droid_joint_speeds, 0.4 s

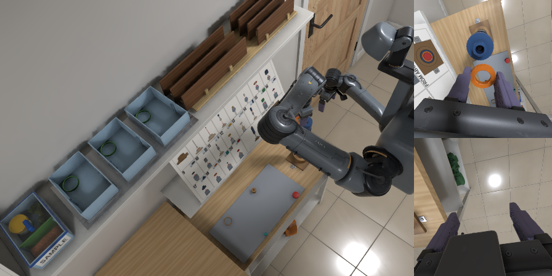R joints 6 -6 15 98 -33 -104 18, 451 -268 123, 0 0 -100, 0 -100 0, 94. L joints 120 20 -111 115 -69 21 -115, 407 63 409, 0 0 -100, -88 48 0, 43. Torso joints 576. Base. Camera -17 803 1694, 45 -28 -85, -72 -67 -16

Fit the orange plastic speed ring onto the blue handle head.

[0.00, 0.00, 0.00, 0.00, 0.00, 0.00, 0.00, 0.00, -0.02, -0.14, 0.03, -0.12, 0.00, 0.03, -0.02, 0.65, 0.000, 0.000, 0.000, 0.000]
